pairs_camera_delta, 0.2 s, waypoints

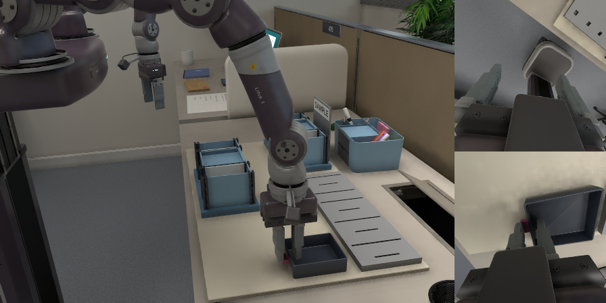R 116 190 801, 5 92 39, 99 -10 10, 23. L -234 -160 1342, 5 92 38, 49 31 -82, 94. Base. Camera 534, -5 -92 -39

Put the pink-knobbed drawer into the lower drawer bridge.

R: position x=+0 y=+1 z=+0 rotation rx=+0.0 ry=-0.7 rz=-0.3 grip=-23 | L: position x=+0 y=+0 z=+0 rotation rx=-0.1 ry=+0.2 rz=-0.1 | base forward=+0 left=+0 turn_left=+0.0
